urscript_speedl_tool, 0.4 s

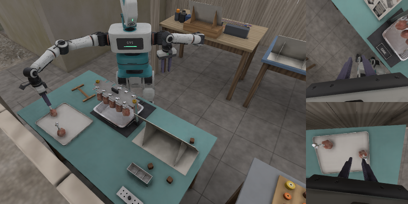R -762 922 937, 1 100 0, -67 1 75, 39. L 90 790 1135, 0 100 0, -94 0 -35, 38. Base. Camera 1091, 0 70 71, 100 1 0

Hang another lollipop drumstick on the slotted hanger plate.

speedl(in_tool([0.000, -0.003, 0.000, 0.00, 0.00, 0.00]), a=5) # right
rq_move(178) # right
speedl(in_tool([0.000, -0.002, 0.000, 0.00, 0.00, 0.00]), a=5) # left
rq_move(179) # left
set_base([0.005, 0.000, -0.123])
